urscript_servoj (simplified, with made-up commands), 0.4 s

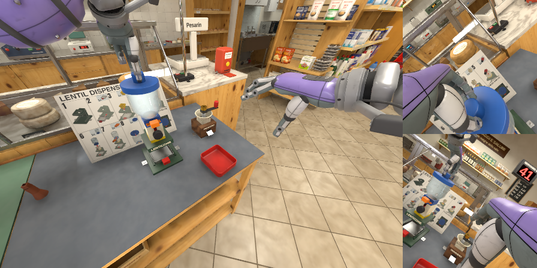R joints 74 71 -25 135 -102 52 -160, 460 -149 317, 35 31 -88, 67 57 47, 96, tips 15 -12 123, 21 106 124, 4 106 125, -13 107 122. L joints 134 38 -78 90 67 -102 70, 592 187 370, 0 0 -100, -91 -42 0, 31, tips 16 -21 125, 24 -67 126, 6 -67 126, -10 -41 66. Torso joints 410. Base. Head 0 41. Camera 178 -1 498, 75 0 -66, 0 -100 0
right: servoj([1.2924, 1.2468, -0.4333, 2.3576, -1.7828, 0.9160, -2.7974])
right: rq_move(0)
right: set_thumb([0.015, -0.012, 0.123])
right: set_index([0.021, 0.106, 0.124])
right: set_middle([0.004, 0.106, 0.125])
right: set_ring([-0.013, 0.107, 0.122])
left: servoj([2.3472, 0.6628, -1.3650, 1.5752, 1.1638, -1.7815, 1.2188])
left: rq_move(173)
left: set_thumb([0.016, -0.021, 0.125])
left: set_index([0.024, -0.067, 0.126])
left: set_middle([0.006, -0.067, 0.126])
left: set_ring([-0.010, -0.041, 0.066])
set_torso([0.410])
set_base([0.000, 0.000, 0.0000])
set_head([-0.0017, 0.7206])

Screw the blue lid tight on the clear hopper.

left: servoj([2.2346, 0.7908, -1.2043, 1.5360, 1.4201, -1.4816, 0.4089])
left: rq_move(221)
left: set_thumb([0.018, -0.053, 0.115])
left: set_index([0.022, -0.051, 0.121])
left: set_middle([0.006, -0.054, 0.120])
left: set_ring([-0.010, -0.041, 0.062])
set_base([0.000, 0.000, -0.0002])
